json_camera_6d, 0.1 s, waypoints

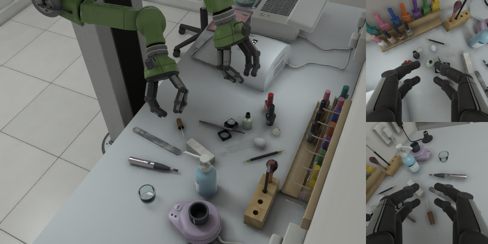R -36 -32 1055, 21 98 -3, -94 21 27, 30, tips 19 -23 147, 18 23 147, -18 23 146, -18 -23 146. L 165 -130 1056, 35 88 31, -84 44 -31, 27, tips 19 22 147, 18 -22 147, -18 -22 147, -18 22 147. Camera 1619, -8 -67 -74
{"right": {"position": [-0.036, -0.032, 1.055], "rotation": [-0.273, 0.028, -0.962, -0.938, 0.213, 0.272], "gripper": 0.030, "thumb": [0.019, -0.023, 0.147], "index": [0.018, 0.023, 0.147], "middle": [-0.018, 0.023, 0.146], "ring": [-0.018, -0.023, 0.146]}, "left": {"position": [0.165, -0.130, 1.056], "rotation": [0.409, 0.154, -0.899, -0.844, 0.440, -0.308], "gripper": 0.027, "thumb": [0.019, 0.022, 0.147], "index": [0.018, -0.022, 0.147], "middle": [-0.018, -0.022, 0.147], "ring": [-0.018, 0.022, 0.147]}}

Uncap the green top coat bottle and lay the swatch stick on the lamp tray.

{"right": {"position": [-0.042, -0.033, 1.039], "rotation": [-0.344, 0.043, -0.938, -0.916, 0.206, 0.345], "gripper": 0.030, "thumb": [0.019, -0.023, 0.147], "index": [0.018, 0.023, 0.147], "middle": [-0.018, 0.023, 0.146], "ring": [-0.018, -0.023, 0.146]}, "left": {"position": [0.160, -0.150, 1.055], "rotation": [0.411, 0.156, -0.898, -0.845, 0.434, -0.311], "gripper": 0.027, "thumb": [0.019, 0.021, 0.147], "index": [0.018, -0.022, 0.147], "middle": [-0.018, -0.022, 0.147], "ring": [-0.018, 0.022, 0.147]}}
